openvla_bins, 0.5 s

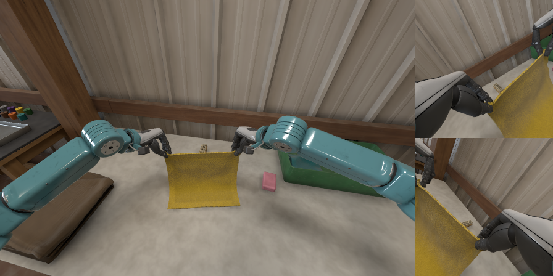R 104 46 573, -23 67 70, -24 -74 63, 0, tips 16 40 126, 21 54 126, 4 48 125. L -144 52 567, 33 66 67, -20 74 -64, 0, tips 15 -37 126, 23 -51 126, 4 -51 126. Base. Head -2 38. Camera 585, 0 -79 -62

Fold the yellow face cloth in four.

127 131 161 126 130 127 0 128 128 128 128 128 128 128 128 128 127 131 161 128 127 129 0 128 128 128 128 128 128 128 128 128 128 128 128 128 128
